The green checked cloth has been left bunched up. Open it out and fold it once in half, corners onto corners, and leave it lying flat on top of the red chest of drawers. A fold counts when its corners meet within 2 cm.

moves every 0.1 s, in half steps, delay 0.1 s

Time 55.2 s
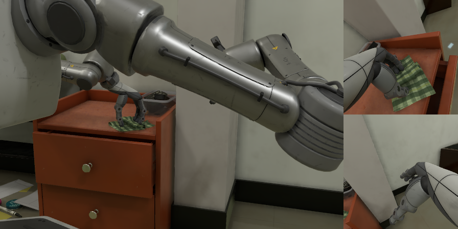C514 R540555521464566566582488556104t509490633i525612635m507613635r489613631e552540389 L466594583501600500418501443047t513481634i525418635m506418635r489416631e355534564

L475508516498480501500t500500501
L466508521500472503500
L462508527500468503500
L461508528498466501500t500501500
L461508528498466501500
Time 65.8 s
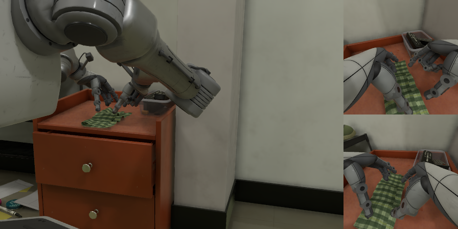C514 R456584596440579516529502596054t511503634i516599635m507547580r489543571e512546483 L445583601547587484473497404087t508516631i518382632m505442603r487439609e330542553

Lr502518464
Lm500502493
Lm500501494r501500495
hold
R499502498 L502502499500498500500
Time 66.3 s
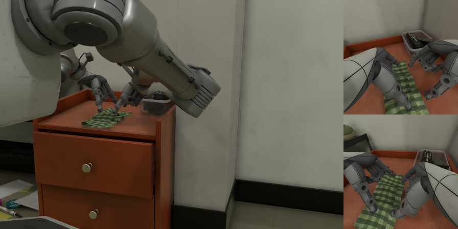C514 R456584596440579516529502596054t511503634i516599635m507547580r489543571e512546483 L445583601547587484473497404073t509510633i516389635m506453581r490456572e330542553

R498506501500502500500 L503506500
R497516505500504500500 L506516500500496500500e510510499
R495526507500504500500 L507524499500492500500
R495530507499506498500 L508526501500492500500
R495526507e477514504 L508526501500494500500
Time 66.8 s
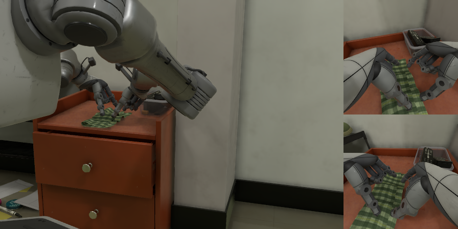C514 R455589598441579517532503595054t511503634i516599635m507547580r489543571e509547484 L447589602548587486478496403073t509510633i516389635m506453580r490456571e333546552

R497520503500502500500e480514501 L504520499
R500518500 L503516497500498500500
R499512498 L502512499
R499510498500502500500 L500512497
R502506499 L500506497
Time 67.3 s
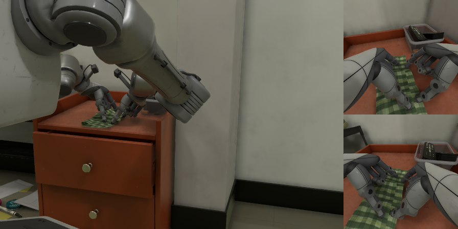C514 R454594599441579518533503594055t511502634i516599635m507547580r489543571e506550484 L447593602548587487480496402073t509510633i516389635m506453580r490456571e334549551

L500502500
R500506497
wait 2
Rt500500501
hold
L502500499
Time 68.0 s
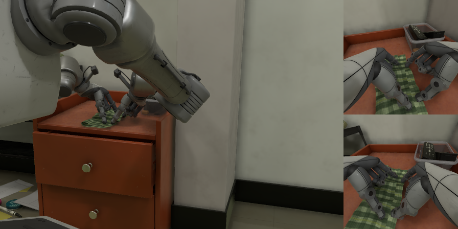C514 R454594599441579518533504594054t511503634i517599635m507547580r489543571e506550484 L447594602548587487480496402073t509510633i517389635m506453580r490456571e334550551

Ri499501500 Li499498499
hold
hold
Ri498501500 Li500497499
Rt500499500i499498501 L497498500
Rt500504500i500493501m500500499r500500499 L493498501i500497499
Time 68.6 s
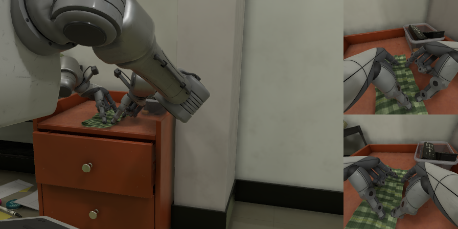C514 R454594599441579518533504594054t511503634i516599636m507547580r489543571e506550484 L447594602548587487480497402074t509510633i517388634m506453580r490456571e334550551

Rt500511500i500487500m500500496r500500497 L483498504
R500508497t501521500i501477499 L472498508
Rt501526499i501476498m500500497r500500497 L465498509i499500500
Rt501521498m500500497r500500497 L465498509i500501500
Rt500499499i499511500m500500504r500500503 L467498510
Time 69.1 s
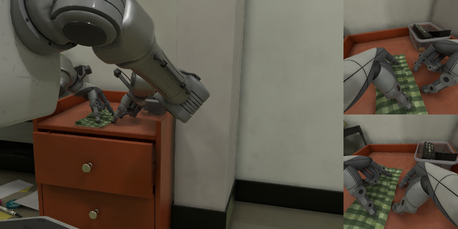C514 R454594599441579517533504594021t514523634i518572634m507547575r489543567e506550484 L439594604548587487480496402074t509510633i516387634m506453580r490456571e328547549

Rt498487500i498519501m500499504 L467498510i500501500
Rt497480500i499521501m500500504 L465498509
Rt497478499i499521500 L470498508e477484498
Rt497480498i499519498 L478498505e484486500
Rt498485498i499514498 L487498503e493492501
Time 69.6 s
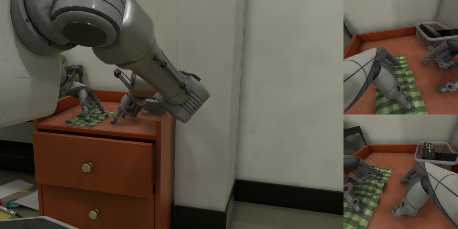C514 R454594599441579518534504594060t510499633i517603635m507547580r489543571e506550484 L431594607548587487480496402074t509510633i516388634m506453580r490456571e322543548

Ri499508498
Ri498503499
Rt500499500i499499500
Rt500501500i499497501
Rt501503500i499495501
Rt501504501i499494502
Rt501506501i499492501
Rt501508501i499492501
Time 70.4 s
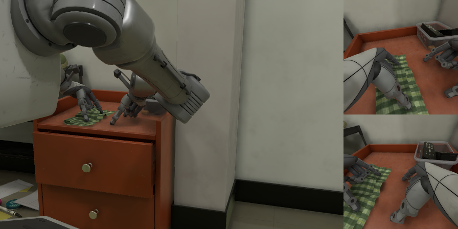C514 R454594599441579518534503594066t510494632i516606635m507547580r489543571e506550484 L431594607548587487480496402074t509510633i516388634m506453580r490456571e321543548

Rt502509501i499491501
Rt501508501i499493501
Rt501507501i499493501
hold
hold
Rt501506500
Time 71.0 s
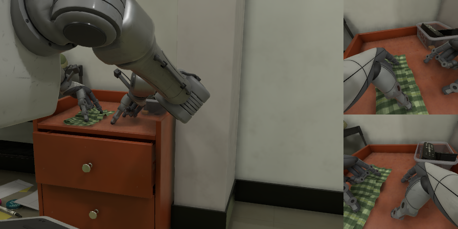C514 R454594599441579518534503594053t511504633i516599636m507547580r489543571e506550484 L431594607548587487480496402074t509510633i516388634m506453580r490456571e321543548

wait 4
Rt500503501i498496500
hold
hold
Rt500502500
Ri499497500
Rt500501500
Ri499498500
hold
Rt500500501
hold
Ri499499500
Rt500499500
hold
Rt500498499i499500500
hold
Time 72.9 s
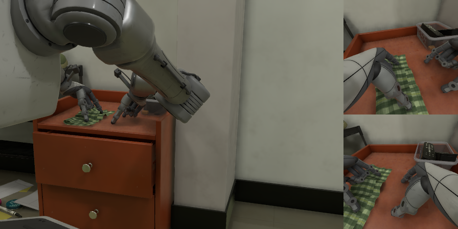C514 R454594599441579518533503594052t511505634i516598635m507547580r489543571e506550484 L431594607548587487480496402074t509510633i516388634m506453580r490456571e321543548

Rt499497499
hold
Ri499501500
hold
Rt499497500
Rt499496500i499502500
hold
hold
Ri500503499
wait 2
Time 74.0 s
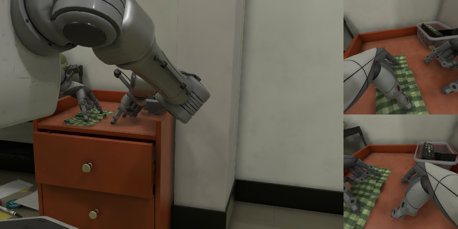C514 R454594599441579518534503594055t511502634i516599635m507547580r489543571e506550484 L431594607548587487480496402074t509510633i516388634m506453580r490456571e321543548

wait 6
Ri499501500
hold
hold
hold
Ri499501500
hold
Rt500498499
hold
Ri499501500
hold
Rt500499500
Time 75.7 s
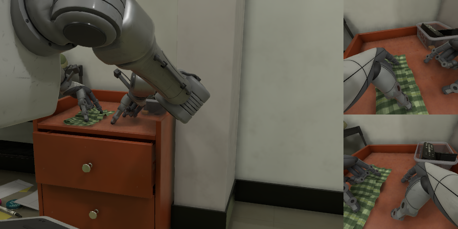C514 R454594599441579518534503594055t511502634i516600636m507547580r489543571e506550484 L431594607548587487480496402074t509510633i516388634m506453580r490456571e321543548

hold
Rt500500501i499501500
Rt500501500
Rt500501500
Rt500501500
hold
Rt500502501
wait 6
Rt500501500
hold
hold
Ri499500499
hold
hold
Rt500501500
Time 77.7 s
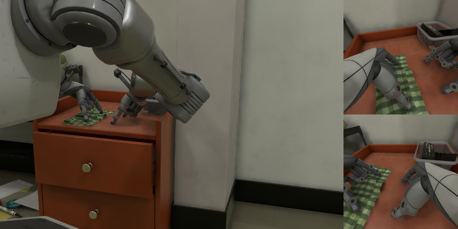C514 R454594599441579518533504594055t511503634i516600635m507547580r489543571e506550484 L431594607548587487480496402074t509510633i516388634m506453580r490456571e321543548

hold
hold
Ri499499501
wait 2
R500502497500500497500 L504500499
R500496497498500494500t500501500 L507500496
R499482498497498490500 L513498494
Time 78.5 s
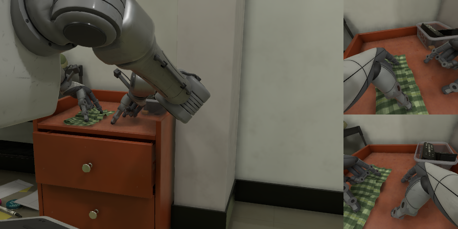C514 R454594599442580518534503594054t511503634i516600636m507547580r489543571e506549485 L431594607548587487480496402074t509510633i516388634m506453580r490456571e322543548

R497468500497498484500 L520498493
R496466498497498484500t500499500i501500500 L526498491
R496472498497500487500 L528498489
R497484500 L531498490
R497492500 L533498490i500501500
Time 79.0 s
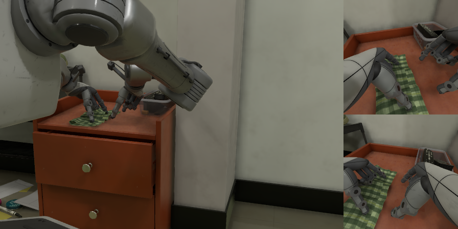C514 R454588599452586515533502594054t511503634i516599636m507547580r489543571e508542488 L437594605548587487480496402074t509510633i516388634m506453580r490456571e327546549

R494496500 L535498489
L532498488i500502500
R497498500 L523498491i500503501
L513498494i500504501
R499498498 L506498498i500505502
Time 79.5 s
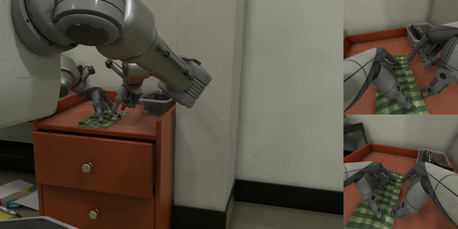C514 R453587599452587515533502594054t511503634i516599636m507547580r489543571e507542489 L445594602548587487480496402072t509510633i516390634m506453580r490456571e333549550

Li500506502
Li500506502
hold
hold
hold
